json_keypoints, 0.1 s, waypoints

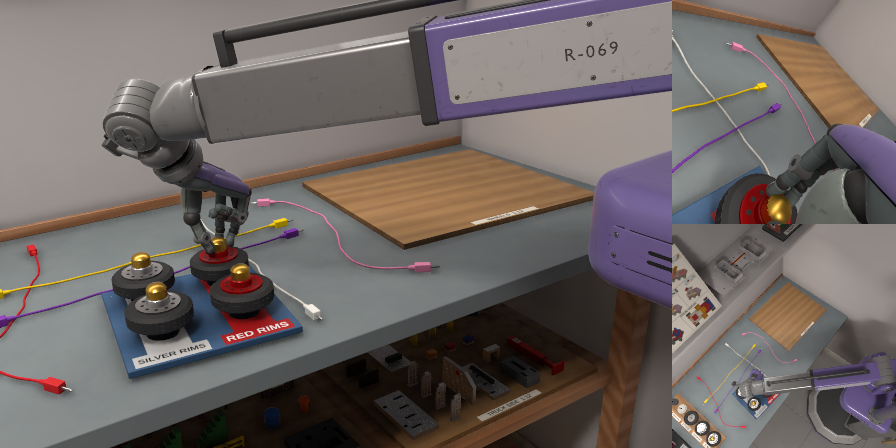R 628 340 77, 0 1 -100, 27 -96 -1, 16, tips 11 31 121, 24 61 123, 6 64 122, -8 28 64, -17 31 56. Base. Camera -196 693 447, 77 -52 -37, -57 -82 -3
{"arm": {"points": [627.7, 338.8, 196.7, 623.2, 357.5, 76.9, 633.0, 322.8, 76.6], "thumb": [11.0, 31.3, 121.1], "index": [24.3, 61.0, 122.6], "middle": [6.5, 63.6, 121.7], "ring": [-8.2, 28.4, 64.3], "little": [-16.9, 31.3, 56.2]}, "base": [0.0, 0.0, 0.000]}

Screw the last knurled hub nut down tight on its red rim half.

{"arm": {"points": [628.4, 339.5, 197.4, 627.8, 350.7, 77.4, 628.5, 328.9, 77.4], "thumb": [18.8, 43.5, 117.0], "index": [22.6, 55.2, 121.2], "middle": [6.3, 58.8, 119.8], "ring": [-8.7, 28.5, 62.6], "little": [-15.9, 31.3, 56.6]}, "base": [0.0, 0.2, 0.000]}
